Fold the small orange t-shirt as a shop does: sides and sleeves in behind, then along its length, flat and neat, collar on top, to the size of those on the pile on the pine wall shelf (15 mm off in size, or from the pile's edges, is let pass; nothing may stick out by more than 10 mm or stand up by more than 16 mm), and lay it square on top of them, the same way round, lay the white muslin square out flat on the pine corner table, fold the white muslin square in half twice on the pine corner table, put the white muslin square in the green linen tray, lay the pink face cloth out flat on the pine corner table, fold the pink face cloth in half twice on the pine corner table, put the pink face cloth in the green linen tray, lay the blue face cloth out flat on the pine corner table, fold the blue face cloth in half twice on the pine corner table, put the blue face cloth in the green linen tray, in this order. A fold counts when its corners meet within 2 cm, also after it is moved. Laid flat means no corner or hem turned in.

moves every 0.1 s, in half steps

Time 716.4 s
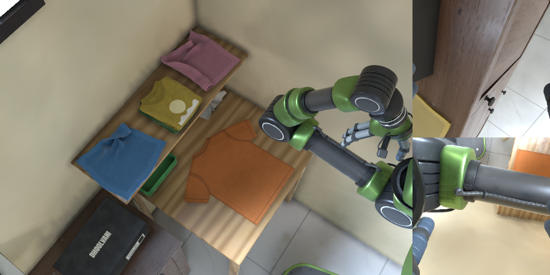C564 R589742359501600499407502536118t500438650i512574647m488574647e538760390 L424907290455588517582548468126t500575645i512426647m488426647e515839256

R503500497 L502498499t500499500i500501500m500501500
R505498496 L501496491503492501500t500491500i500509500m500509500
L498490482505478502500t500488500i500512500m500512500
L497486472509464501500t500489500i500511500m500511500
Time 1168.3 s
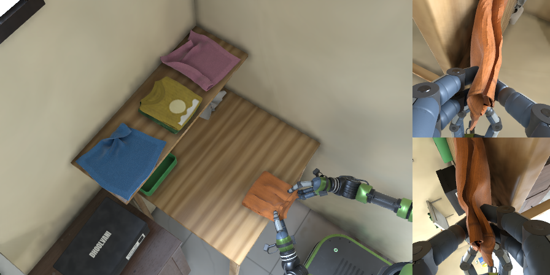C564 R566914390406530485533592477002t500489646i512506647m488509648e693882352 L548914365486529595468408523002t500512646i512493648m488494647e626882261

R482448515483496480500 L482448510486504477500
R479446518482496479500 L477446514486504477500
R475446519482496479500 L474444515485504475500
R475444521480498479500 L472444518487502475500
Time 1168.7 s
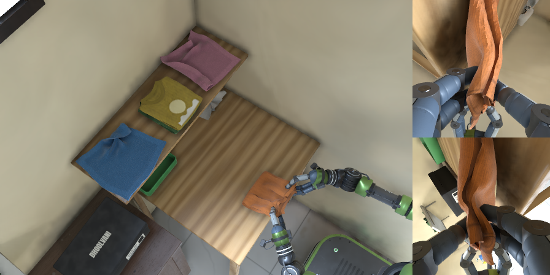C564 R563906392410539480543585470002t500489646i512506647m488509648e691882352 L545906367493538592457415531002t500512646i512492648m488493647e626882262

R474444522480498479500 L472444518487502475500
R474444522480498479500 L470446519487502475500
R472446522482498479500 L470446519485502475500
R472450522482498477500 L469448521485502475500i500530483
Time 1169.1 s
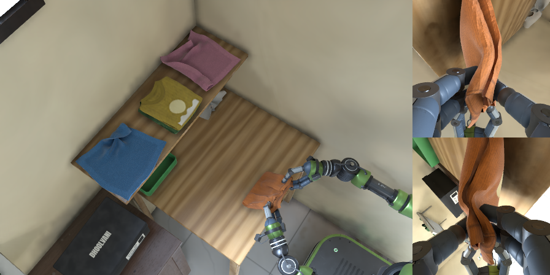C564 R558898395415546474553576463002t500489646i512506647m488509648e687884355 L541898370500545589447424538002t500512646i512492648m488493647e622884265

R468452524482500479500 L467450522485500475500
R467454526484500478500 L465454522486500477500
R467454526484500478500 L463456523484500478500
R467456526484500478500 L464456525484500478500
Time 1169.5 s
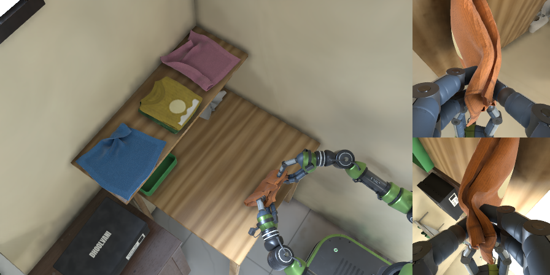C564 R554892398421553469561567457002t500489646i512506647m488509648e678886360 L537892373506551586439433543002t500512646i512492648m488493647e614886270

R465456527484502478500 L462456526484498478500
R467456526485502480500 L463456523485498480500
R469454525487502481500 L465454522487498481500
R470450523488502483500 L469450521489498485500
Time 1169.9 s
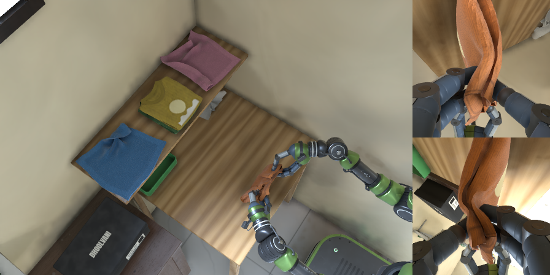C564 R548885403428559464568555452001t500489645i512506647m488509648e668887367 L530885378512557581432446549002t500512646i512492648m488493647e604887277

R473446520491502486500 L472446518491498486500
R474442517492500490500 L474442517492500490500
R478440516495500491500 L478440516495500491500
R478438516496500493500 L478438516496500493500
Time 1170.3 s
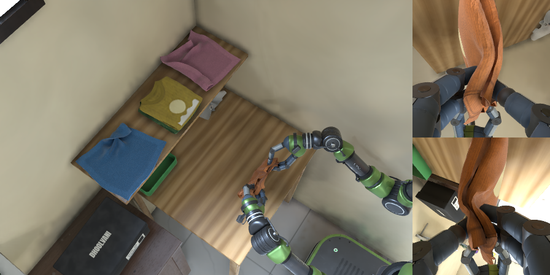C564 R543876406432562462572548449001t500490645i512506647m488509648e659886373 L526876381516560578428452551002t500511646i512492648m488493647e595886283

R478438516496500493500 L478438516496500493500
R478438516496500493500 L478438516496500493500
R480440515496500493500 L479440513496500493500
R487456511 L486456509
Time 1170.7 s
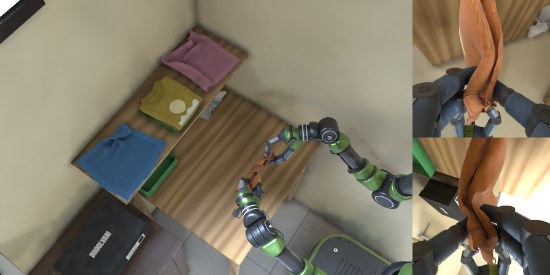C564 R540867408434564460574544448001t500490645i512506647m488509648e650884380 L522867384518561577426457552001t500511645i512492648m488493647e586884289

R493474504
L498488501
hold
hold
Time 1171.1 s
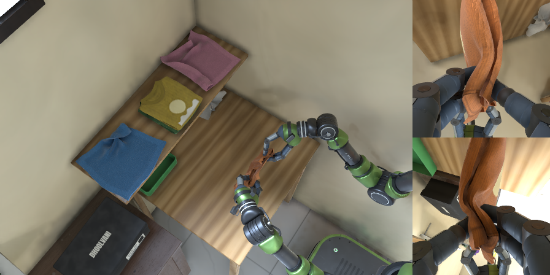C564 R539864409435564460574542448001t500490645i512506647m488509648e647883381 L521864384519562577426458552001t500511645i512492648m488493647e584883291

R502498499
hold
hold
hold
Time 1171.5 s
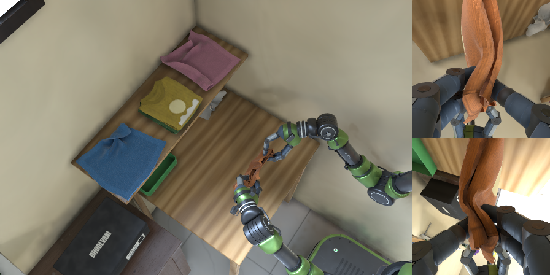C564 R539864409435564460574542448001t500490645i512506647m488509648e647883381 L521864384519562577426458552001t500511645i512492648m488493647e583883291

hold
hold
hold
hold
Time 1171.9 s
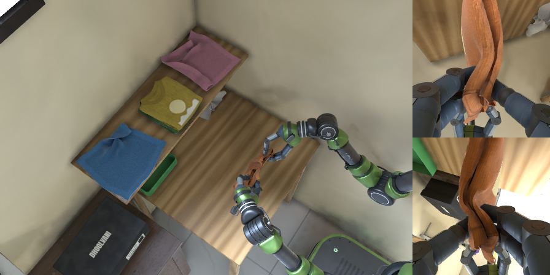C564 R539864409435564460574542448001t500490645i512506647m488509648e647883381 L521864384519562577426458552001t500511645i512492648m488493647e584883291

hold
hold
hold
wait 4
R502468499 L502468499
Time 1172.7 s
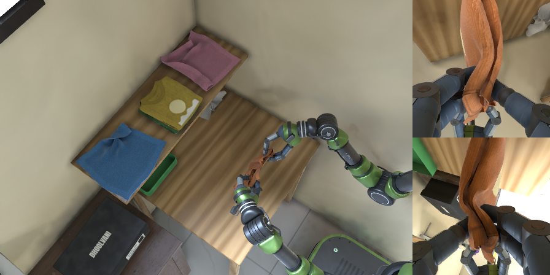C564 R539864409435564460574542448001t500490645i512506647m488509648e647883381 L521864384519562577426458552001t500511645i512492648m488493647e584883291

R502438499 L502438499
R500412500 L502412499
R500404500 L500404500
R500400500 L500400500
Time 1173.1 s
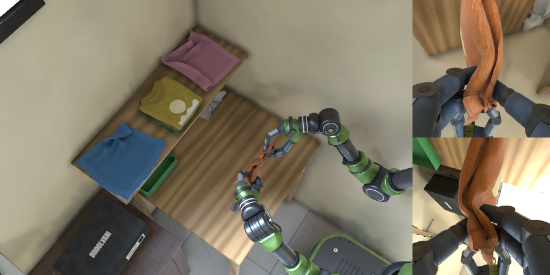C564 R539853409435564460574542448001t500490645i512506647m488509648e642881385 L521853384519562577426458552001t500511645i512492648m488493647e578882295

R500400500 L500398500
R502398499 L502398499
R502398499 L501398497
R502398499 L501398497
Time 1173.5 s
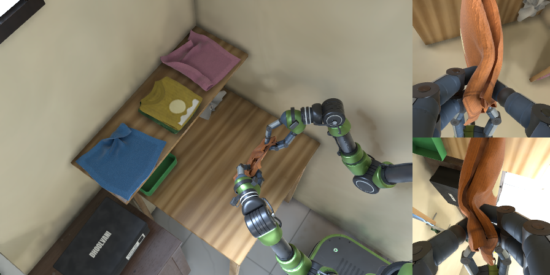C564 R538840409435564460574542448001t500490645i512506647m488509648e632876392 L521840385519562577426458552001t500511645i512492648m488493647e569877301

R502398499 L502398499
R502398499 L500398500
R502398499 L500400500
R502398499 L500398500
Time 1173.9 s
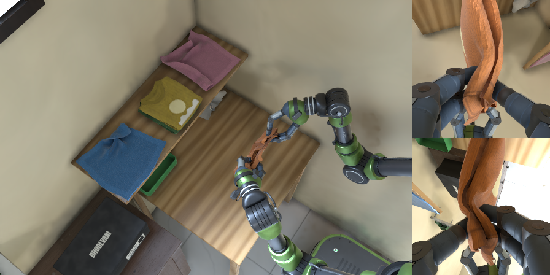C564 R538822410435564460574542448001t500490645i512506647m488509648e622869399 L520822385519562576426458552001t500511645i512492648m488493647e559870308

R500398500 L501398497
R500398500 L501398497
R502400499 L501400497
R501400497 L502400499
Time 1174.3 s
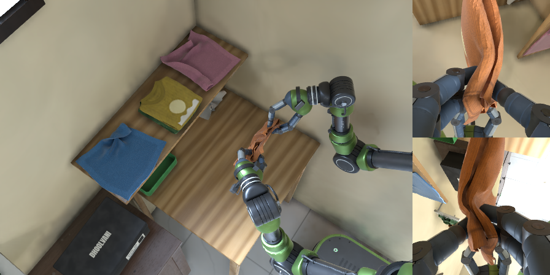C564 R538806410435564460574542448001t500490645i512506647m488509648e612858406 L520807385519562576426458552001t500511645i512492648m488493647e549860315

R501404497 L502404499
R501428497 L502428499
hold
R504482499
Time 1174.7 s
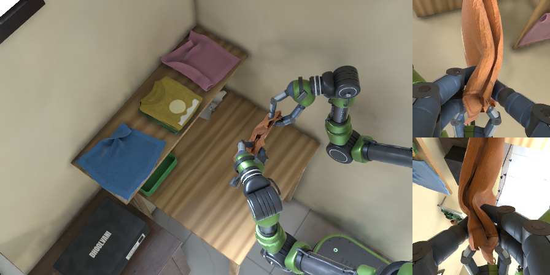C564 R538795410435564460574542448001t500490645i512506647m488509648e605849410 L520795385519562576426458552001t500511645i512492648m488493647e542850320

hold
hold
hold
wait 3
R502494499 L504492499
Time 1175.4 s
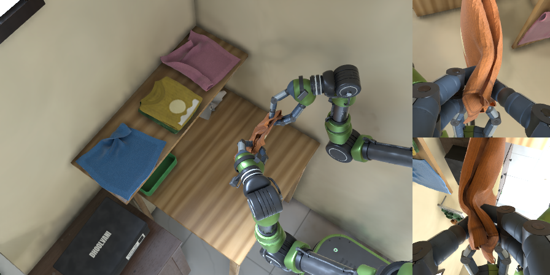C564 R538794410435564460574542448001t500490645i512506647m488509648e605848411 L520794385519562576426458552001t500511645i512492648m488493647e542850320

R502480499e500484500 L504480499e498480501
R502462499e500466500 L502462499e498464501
R503448497e502452499 L501448497e500450500
R503446497e504450499 L503446497e502446499
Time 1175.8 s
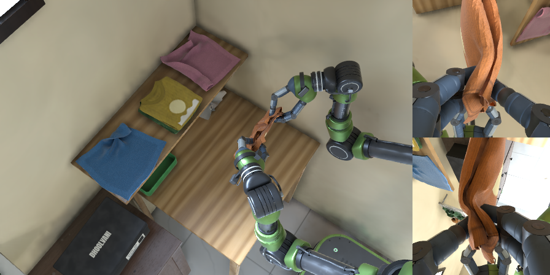C564 R538789410435564460574542448001t500490645i512506647m488509648e605844411 L520789385519562576426458552001t500511645i512492648m488493647e541845320

R503456497e504458499 L503456497e502456499
hold
hold
hold
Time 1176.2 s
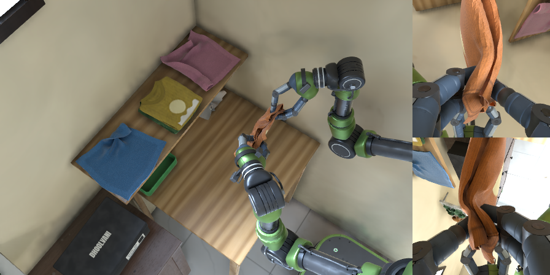C564 R538784410435564460574542448001t500490645i512506647m488509648e605839411 L520784385519562576426458552001t500511645i512492648m488493647e542840320

hold
hold
L503496497
hold
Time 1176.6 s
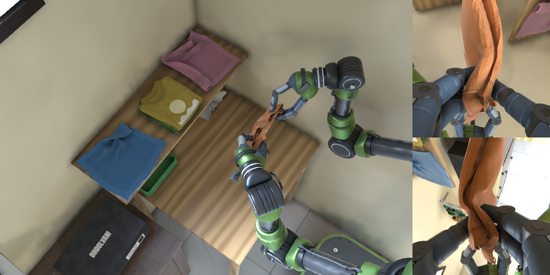C564 R538784410435564460574542448001t500490645i512506647m488509648e605839411 L520784385519562576426458552001t500511645i512492648m488493647e541840320

hold
hold
B501500500
B507501500
B516501500
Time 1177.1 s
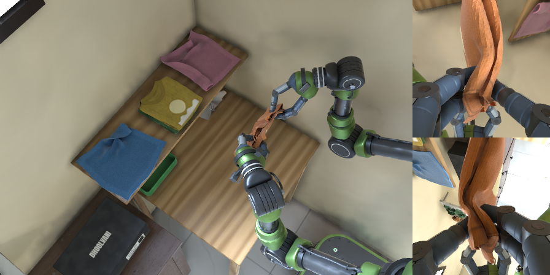C564 R537784410435564460574543448001t500490645i512506647m488509648e604839411 L520784385519562577426457552001t500511645i512492648m488493647e541840321

B527502500
B535503500
B542503500
B546503500
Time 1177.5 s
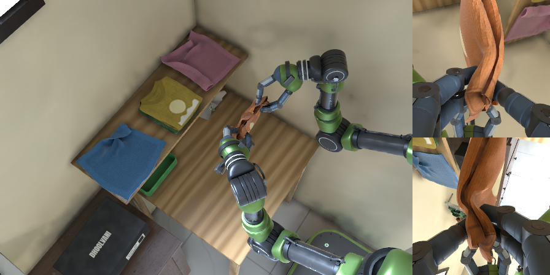C564 R525784418435564460574542448001t500490645i512506647m488509648e592839418 L507784393519562576426458552001t500511645i512492648m488493647e529840328

B548504500
B547504500
B543503500
B538503500
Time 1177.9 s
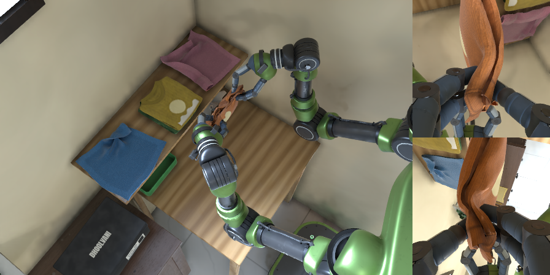C564 R507784428435564460574542448001t500490645i512506647m488509648e575839429 L489784403519562576426458552001t500511645i512492648m488493647e511840338

B531503500
B522502500
B511501500
hold
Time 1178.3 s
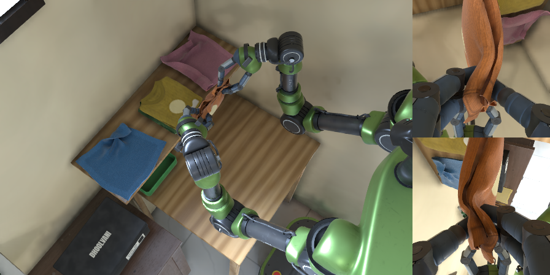C564 R498785434435564460574542448001t500490645i512506647m488509648e566839434 L480785409519562576426458552001t500511645i512492648m488493647e502840344

hold
hold
hold
hold
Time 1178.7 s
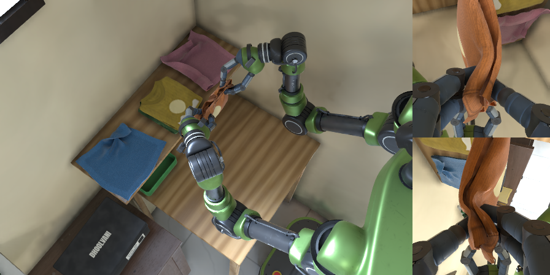C564 R500784433435564460574543448001t500490645i512506647m488509648e566839434 L482784408519562577426457552001t500511645i512492648m488493647e503840343

hold
hold
hold
hold
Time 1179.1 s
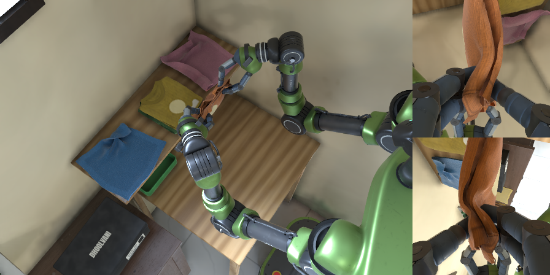C564 R499784433435564460574542448001t500490645i512506647m488509648e566839434 L481784408519562576426458552001t500511645i512492648m488493647e503840343

hold
hold
R500500500 L500500500
hold
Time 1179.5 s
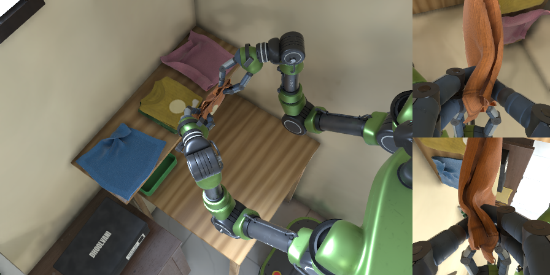C564 R499784433435564460574542448001t500490645i512506647m488509648e566839434 L481784408519562576426458552001t500511645i512492648m488493647e503840343

hold
hold
R502498499 L502498499
R490500508496498495500 L492500507496498495500
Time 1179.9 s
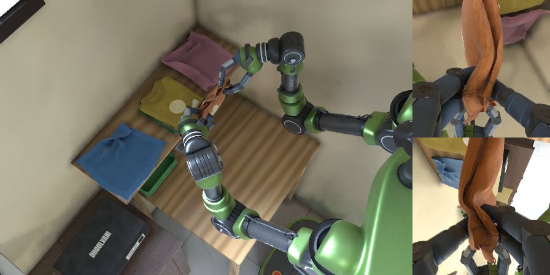C564 R499784433435564460574542448001t500490645i512506647m488509648e566839434 L481784408519562577426458552001t500511645i512492648m488493647e503840343

R479500518493498492500 L480500515495498491500
R469500525492496488500 L472500522492496488500
R463500529491496486500 L469500525491496486500
R464500531491496486500 L469500525489496487500
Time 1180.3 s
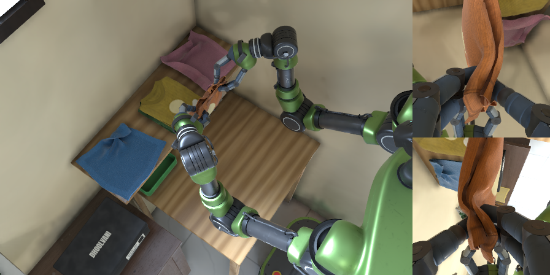C564 R494784437439566456577536448001t500490645i512506647m488510648e565835436 L477784411521563575423464553001t500511645i512492648m488493647e501837345

R463500529491496486500 L469500525489496487500
R465500529491498486500 L469500525491496486500t500468480
R467502526491498486500 L470502525491496486500
R468504524491498486500 L472504522491496486500
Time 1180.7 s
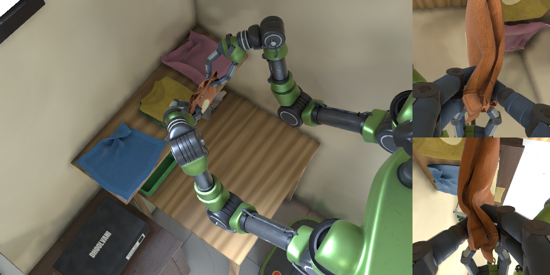C564 R489785441445568452581527448001t500490645i512506647m488510648e562830438 L472785416525565571420473553001t500511645i512492648m488493647e499833347

R471508520492498488500 L473508520492496488500
R474510517492500488500 L474510517492498488500
R476512517492500488500 L475512515492498488500
R477514514492500488500 L477512514492500488500
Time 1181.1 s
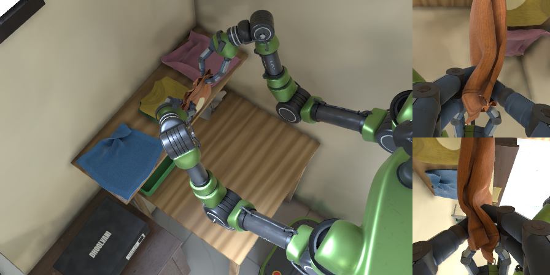C564 R484787445451570448583519447001t500490645i512506647m488510648e561826440 L468787419529567569417481553001t500511645i512492648m488493647e498829349

R477514514492500488500 L477514512492500488500
R477514514492502488500 L477514512492500488500
R479514513492502490500 L479514512494500489500
R486508509 L486510509
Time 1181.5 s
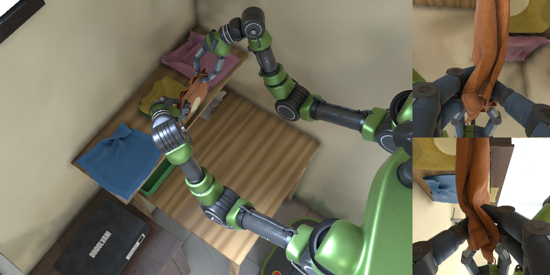C564 R480789447455570445584511446001t500490645i512506647m488510648e559823440 L464789421533568566416489554001t500511645i512492648m488493647e496827349

R493504504499500496500
R500500500499500498500 L500500500499498498500
L502498499
R504498499
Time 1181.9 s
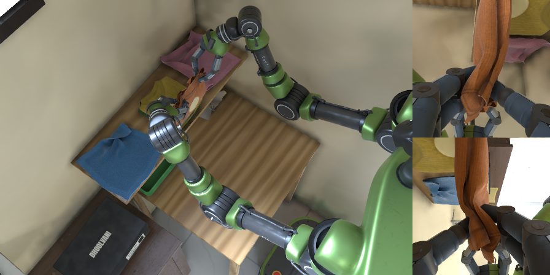C564 R479790448456570444584509446001t500490645i512506647m488510648e559822440 L463790422534568565416491553001t500511645i512492648m488493647e496827349

hold
hold
hold
hold
